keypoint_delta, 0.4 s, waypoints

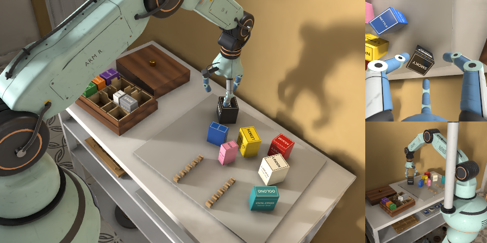R 167 706 844, -1 100 0, -13 0 99, 79, tips 0 -47 147, 41 23 146, -41 24 146. Base. Camera 824, 4 71 71, 100 -5 0

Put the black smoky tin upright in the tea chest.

R522511500499499497507499507t500500500i500500500m500500500
